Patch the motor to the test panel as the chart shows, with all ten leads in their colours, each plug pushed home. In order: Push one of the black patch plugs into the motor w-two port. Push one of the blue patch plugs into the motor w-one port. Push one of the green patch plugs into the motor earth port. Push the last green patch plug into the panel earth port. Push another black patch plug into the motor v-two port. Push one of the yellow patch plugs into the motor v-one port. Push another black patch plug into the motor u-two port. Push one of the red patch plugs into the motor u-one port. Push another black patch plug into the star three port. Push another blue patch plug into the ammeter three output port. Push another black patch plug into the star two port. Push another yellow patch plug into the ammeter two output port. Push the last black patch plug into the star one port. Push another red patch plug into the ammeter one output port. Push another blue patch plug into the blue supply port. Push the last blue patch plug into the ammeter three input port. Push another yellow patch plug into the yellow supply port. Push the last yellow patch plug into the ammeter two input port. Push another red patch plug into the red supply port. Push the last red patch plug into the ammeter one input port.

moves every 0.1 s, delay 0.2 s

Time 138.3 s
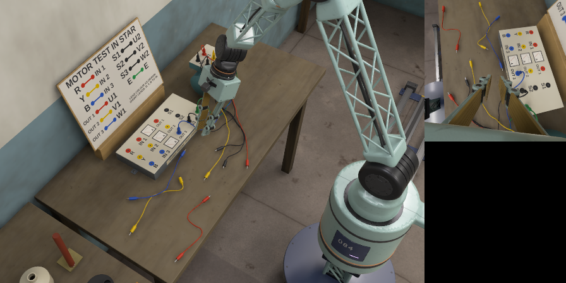C552 R497838540467591475439499579024e574663520

R517512501490505514500
R517512501490505514500
R520516500490504514500
R522520500490504514500
R522520500493503510500
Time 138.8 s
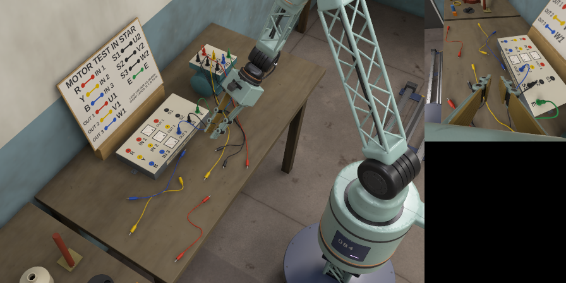C552 R506845540443574464446499584024e579671541

R519519499496501506500
R511515497
R505511499
R501505498
R500502500
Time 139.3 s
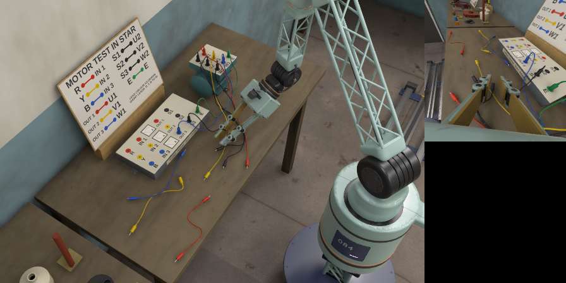C552 R514854540433564461449499586024e579683559

hold
hold
hold
R500507500500501500494
R501513500500502500500
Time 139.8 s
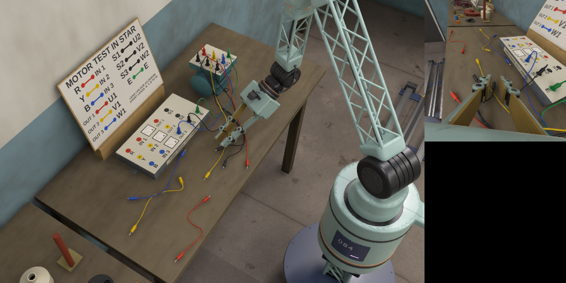C552 R514854540434564461449500586024e579683559

R501515500
R501512499
R500509500
R500505500
hold
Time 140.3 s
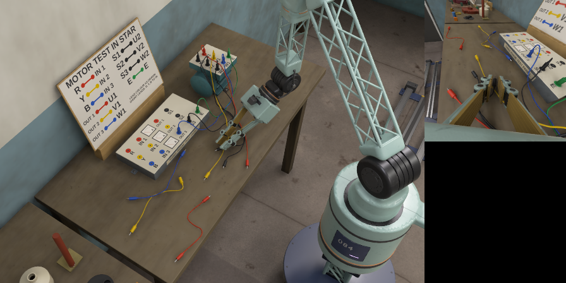C552 R515861540433564462450500587018e576689564

R500501500500500499482
hold
hold
hold
hold
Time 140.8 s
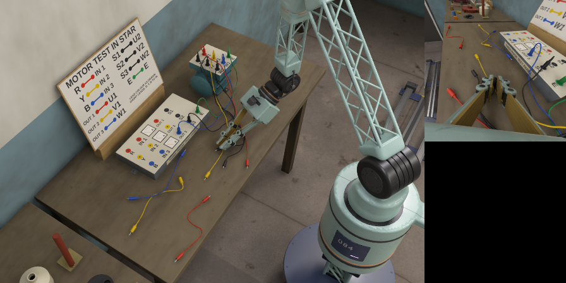C552 R515861540434565462450500587010e576689564

hold
R500499500
R500494500
R499487501
R495477504501500498500
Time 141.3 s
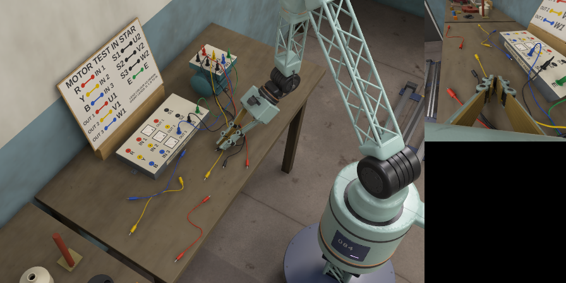C552 R515860540434565462450500587010e576688563

R490469507503499495500
R486467509506498490500
R483469511508498486500
R483474511509498486500
R485479510510498487500
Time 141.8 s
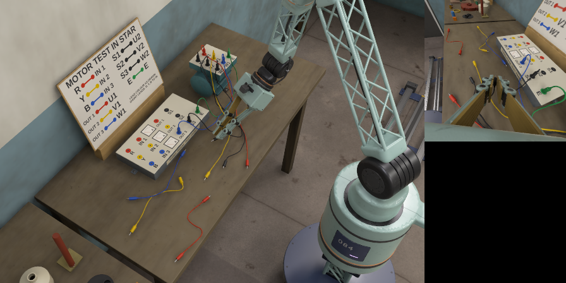C552 R509845544444575465448501585010e581671542

R486482508509498488500
R486482507509499488500
R485484508509499488500
R484486508509498488500
R484487508509498487500
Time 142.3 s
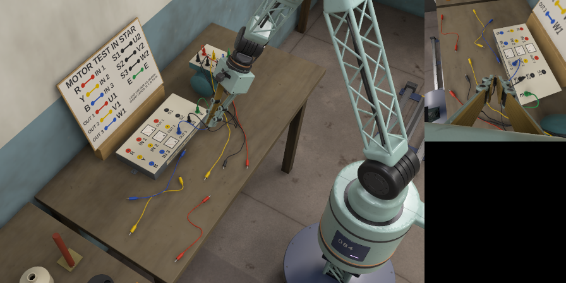C552 R501835549466591477445500584010e580661522

R483488508509498487500
R482489509510498487500
R481491510511498487500
R480491510512498485500
R475493512514497483500
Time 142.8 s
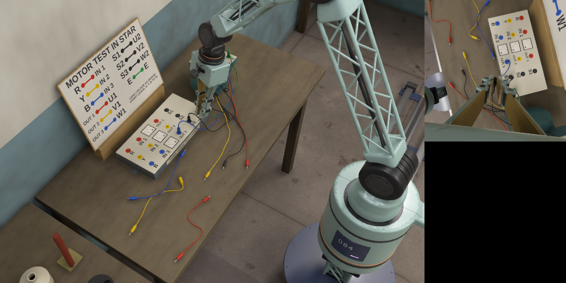C552 R492828554490599492441501581010e570662513

R471495515516497480500
R468499517517497478500
R468503516518496478500
R470510515519496480500
R473515514518496482500
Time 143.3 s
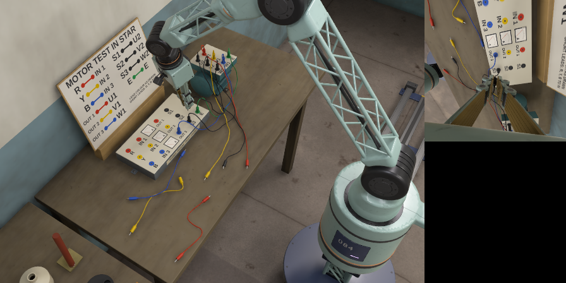C552 R476825562525595518437502578010e543677508

R477523512516496484500
R483530509513497487500
R490533505509497492500
R497531502505498495500
R500524500
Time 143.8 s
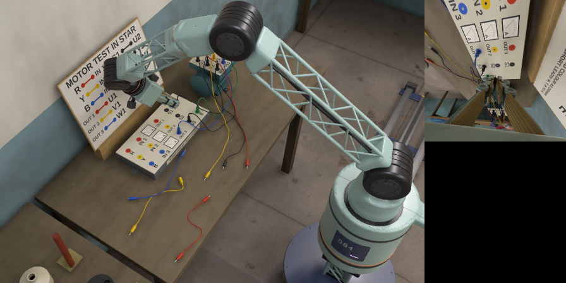C552 R464836568547578541434500575010e517702504

R501516499
R502507500
hold
hold
hold
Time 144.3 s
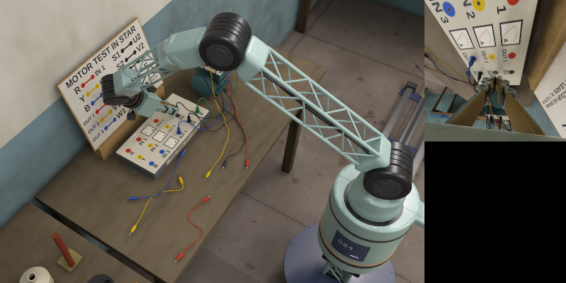C552 R464844568548577543433500574010e513707504

hold
R500504499501500500500
R500507498
R500508498
R500507500
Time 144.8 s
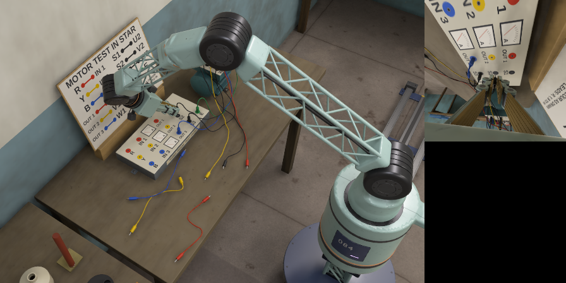C552 R464845568548576544433499574010e513707504

R500509500
R500510500
R500512500
R500514500
R501517500
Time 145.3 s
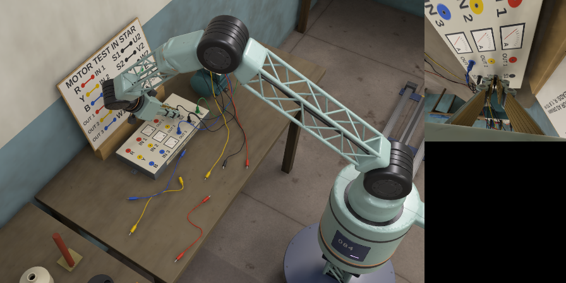C552 R464848568548575544433499574010e511710504

R501519500
R501517500
R501514500
R501507500
R501499501
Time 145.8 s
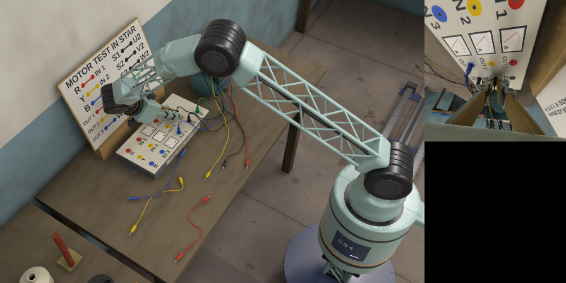C552 R464850568549574546433499574010e509712504

R501498501
R501498500
hold
hold
R500500500499500500500
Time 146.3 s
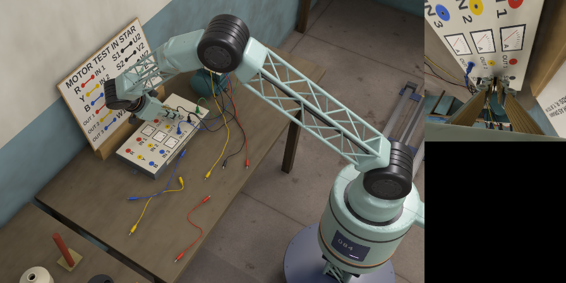C552 R464850568547577543433499574010e512709504

hold
hold
hold
R500500500501500500514
hold
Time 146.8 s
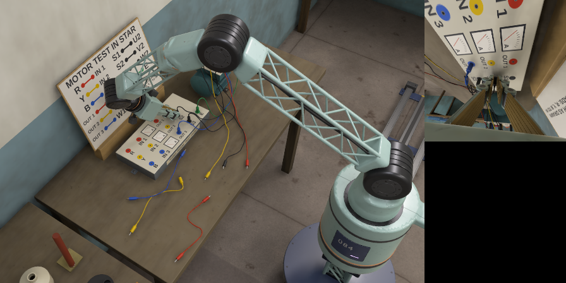C552 R464850568547577543433500574010e512709505

hold
hold
hold
hold
R499498499
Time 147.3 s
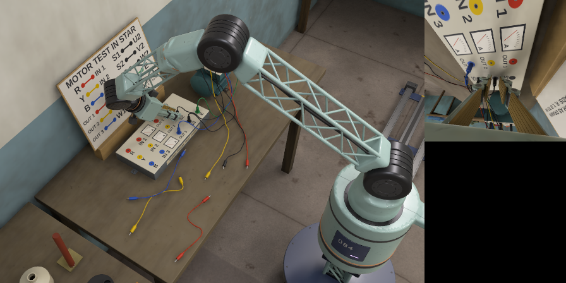C552 R464850568547577543433499574024e512709505

R497493496500500499500
R493486493
R488477489
R489472486498500502500
R497474485494498506500
R508479483490496510500
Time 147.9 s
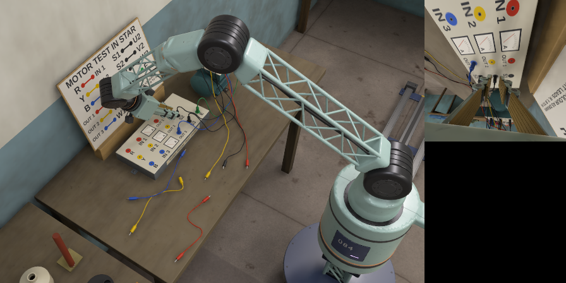C552 R460842564547577543433499574024e513706501

R516485478487496513500
R519490473485496515500
R522493471482495516500
R525495468478495517500
R527495467477495518500
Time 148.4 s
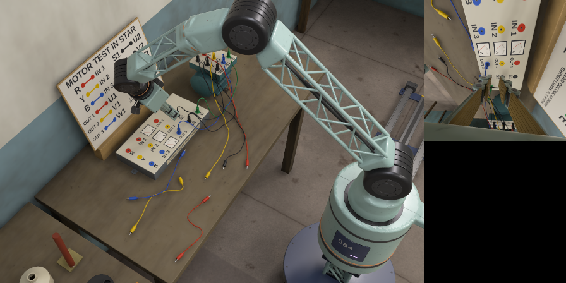C552 R466834552526592529427499569024e536681499

R524497472478495517500
R521500476480495514500
R519504479481496512500
R519506479481496511500
R518508481481496511500
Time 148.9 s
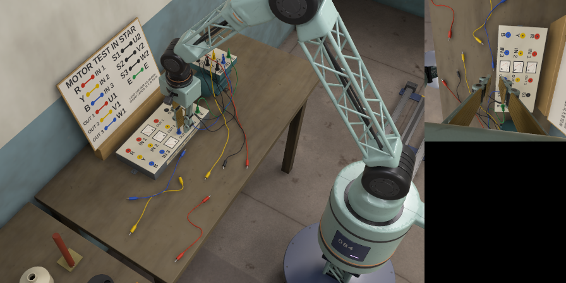C552 R479833537496600497420498561024e560665504

R517510482481496511500
R517511482482495510500
R517515482481495510500
R517518481480495511500
R518519482479495511500
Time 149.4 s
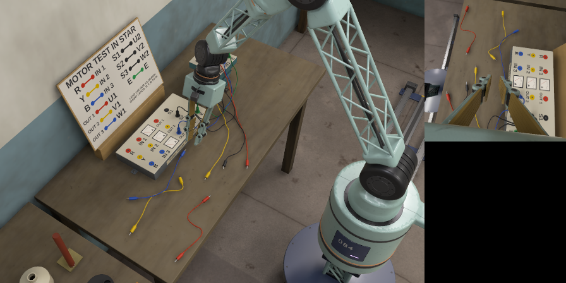C552 R488837526478592466416499554024e565666517

R519522479479495511500
R520525477480495510500
R517524479485496507500
R512521483490498504500
R507516489
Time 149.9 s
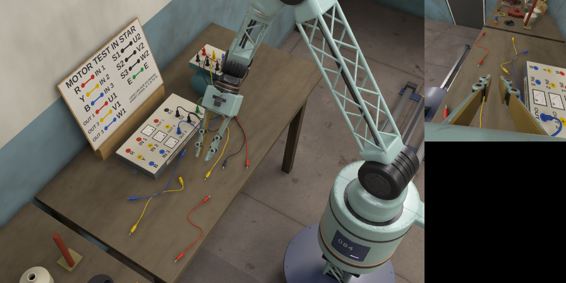C552 R498849514466569436411499546024e558682540

R504511496498499500500
R502505499
hold
hold
hold
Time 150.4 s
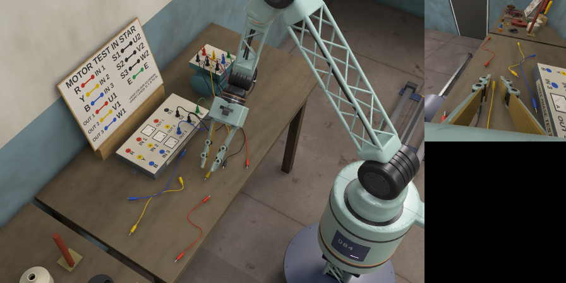C552 R501855511465564431411500545024e555688546

hold
R500507500
R500514500500501500500
R500515500
R500512500
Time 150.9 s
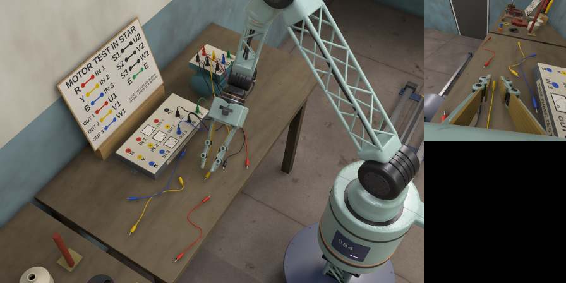C552 R501857511466564431411500545024e553690547

R500508500
R500505500501500500476
hold
hold
hold
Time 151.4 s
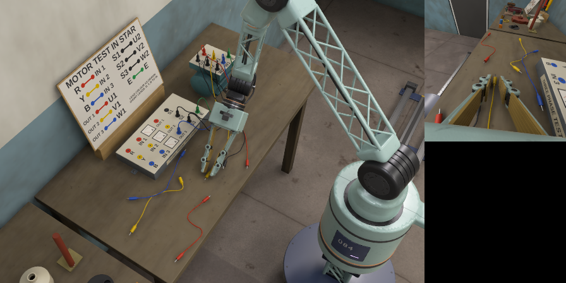C552 R501862511465564432411500545024e551693549

R500501500
hold
hold
hold
R500500500
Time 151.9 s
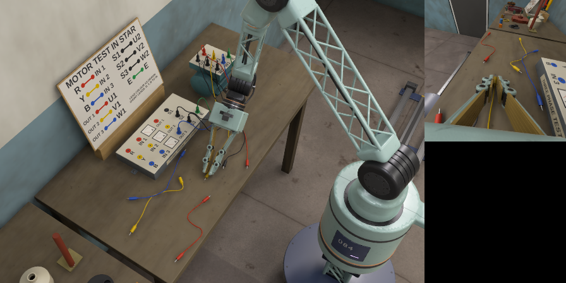C552 R501862511465564432411500545010e551693549

R500494500
R499486502501501499500
R493474509505501497500
R486465516510500495500
R482463520516500491500
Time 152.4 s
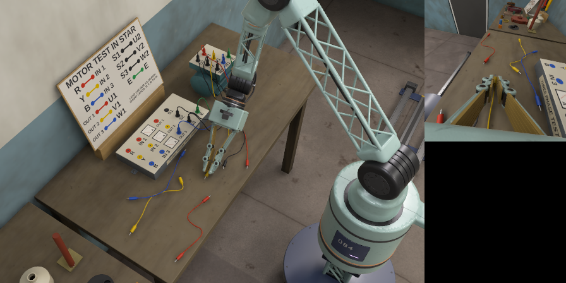C552 R501858512465566433411500546010e555687544

R479468523520501490500
R477470524521501489500
R477473523521502490500
R478476521521502490500
R478478519520501490500
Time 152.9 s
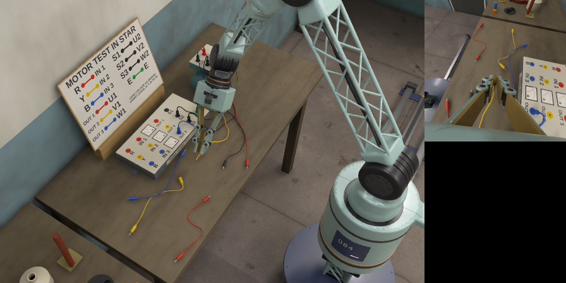C552 R490840523478587457412502547010e563668519

R478479519520501490500
R477483520521502490500
R476486521521502489500
R475488522521501489500
R473491524523501488500
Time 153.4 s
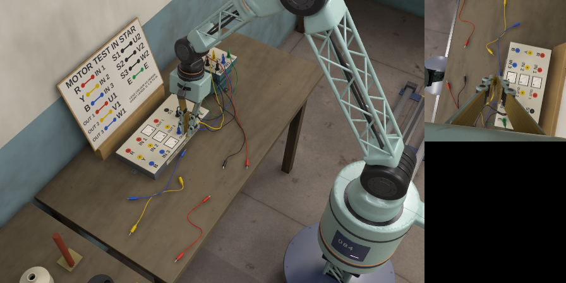C552 R479829534495599490414501550010e559665503

R470497527526501487500
R467502529528501485500
R471512525527501485500
R476522518525501487500
R481529513522500489500
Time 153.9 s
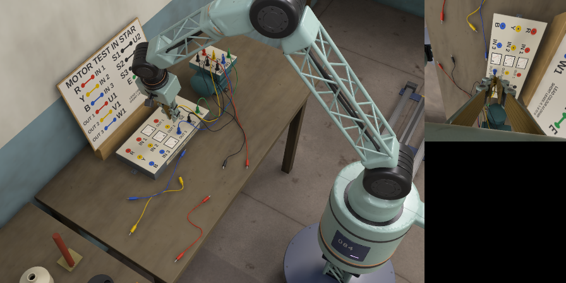C552 R463826548521593529415502553010e534681495

R488531507517500492500
R495531502511499495500
R499523500
R500514500
hold
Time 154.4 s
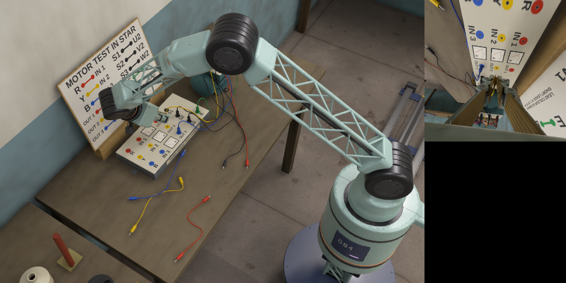C552 R456841553536577554416501555010e514701490

hold
R500500500500501500500
hold
hold
hold
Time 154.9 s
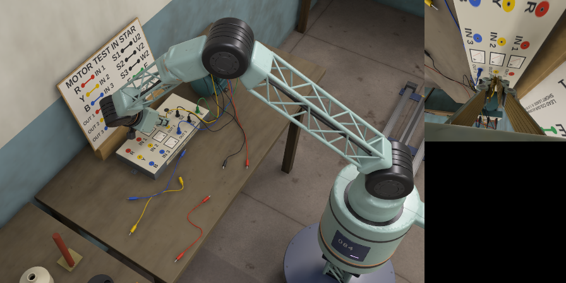C552 R456843553535577554416500555010e514701490

R500504499
R500507499
R500508500501500500500
R500507500
R500508500
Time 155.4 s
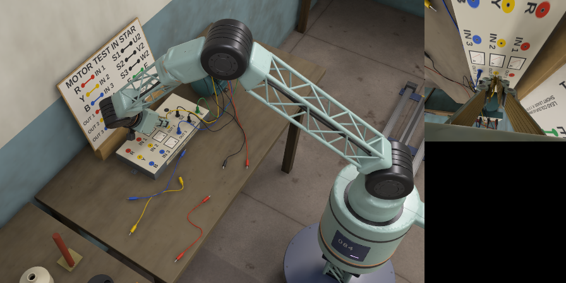C552 R456846553535576554416500555010e513703490

R500510500
R500512500
R500514500
R500517500
R500519500
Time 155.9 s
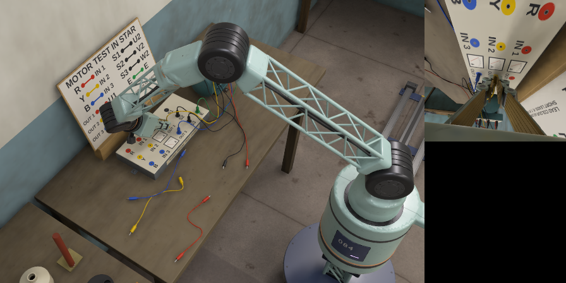C552 R456848553536575556416499555010e511705490

R500517501
R500514501
R500506501
R500499501
R500498501
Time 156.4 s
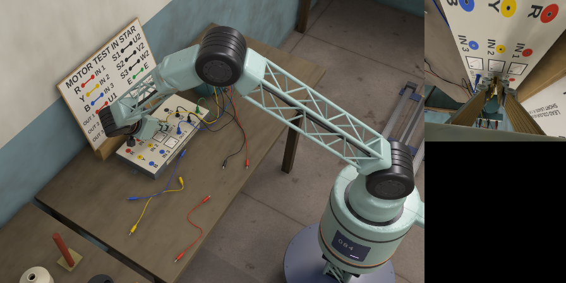C552 R456850553537574556416500555010e510706490

R500498500
R500498500
hold
R500500500500500500500
hold
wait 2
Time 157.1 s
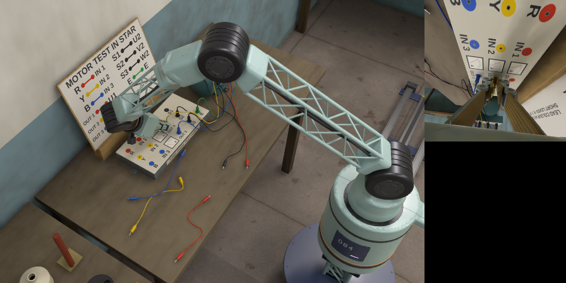C552 R456850553535576554416500555010e511704490

R500500500500500500514
hold
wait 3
R498496497
R496490494
R493480489
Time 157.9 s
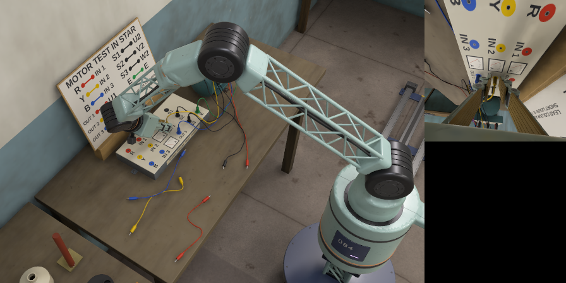C552 R456849553535576554416500555024e512704490

R491472485499499501500
R498471484494498504500
R511475488487498508500
R523483491482497510500
R531489488478496511500
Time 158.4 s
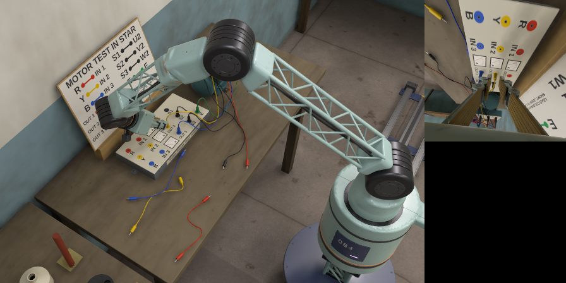C552 R454837546531581551415499553024e521692488

R535493487477496512500
R537494488477497512500
R536497487477497510500
R535500488477497509500
R534501489478497509500
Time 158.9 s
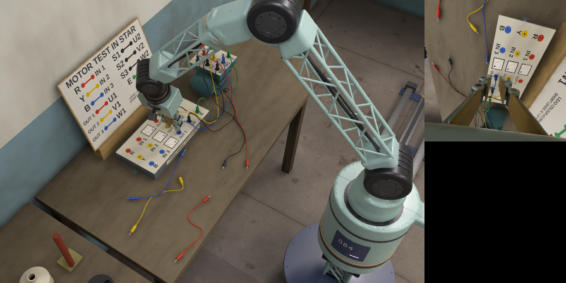C552 R471832539508598519411499546024e550670497

R532505490478497509500
R531509491479497508500
R530511492479497507500
R531512491478497507500
R531516492477496508500
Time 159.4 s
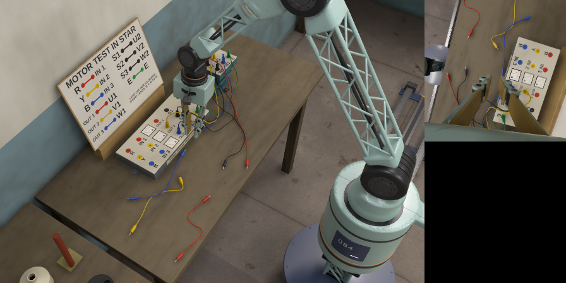C552 R489835533491598483408499540024e565664510

R531519492477496508500
R531521492476496508500
R531522491475496507500
R531523492476496507500
R527522492481497505500
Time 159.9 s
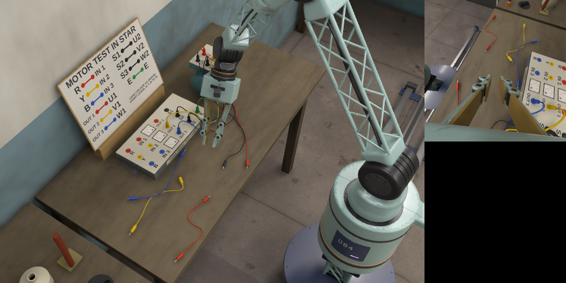C552 R505844528480581445406499534024e566675537

R522521493488498503500
R514516494494498501500
R507512497
R502506499
hold
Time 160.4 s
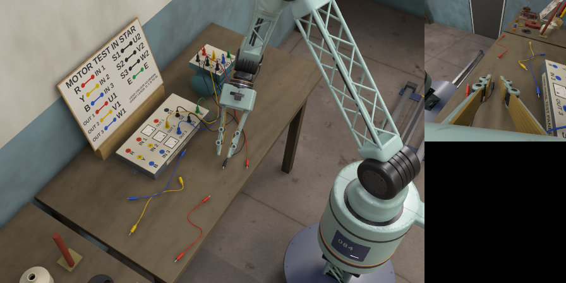C552 R516854524476564427405499530024e563690555

hold
hold
hold
R501507500500501500500
R501514500
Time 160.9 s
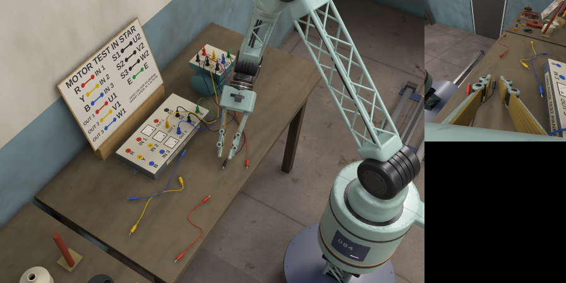C552 R516855524477564427404500529024e562690555

R501516500500501500500
R500512500
R500508500
R500505500501500500476
hold
